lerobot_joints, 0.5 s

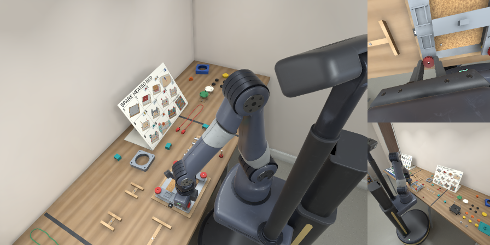R joints -45 20 122 0 37 -141, 261 201 880, 1 0 -100, 11 -99 0, 28. Torso joints 480. Base. Camera 13 554 1753, 39 -60 -70, -87 -49 -6
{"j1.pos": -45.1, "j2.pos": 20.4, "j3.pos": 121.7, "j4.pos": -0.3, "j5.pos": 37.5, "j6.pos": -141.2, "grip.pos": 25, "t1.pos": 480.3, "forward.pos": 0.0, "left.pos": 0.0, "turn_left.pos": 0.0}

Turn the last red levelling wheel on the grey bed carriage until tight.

{"j1.pos": -45.2, "j2.pos": 20.5, "j3.pos": 121.7, "j4.pos": -0.1, "j5.pos": 37.4, "j6.pos": -78.2, "grip.pos": 0, "t1.pos": 480.3, "forward.pos": 0.0, "left.pos": 0.0, "turn_left.pos": 0.0}
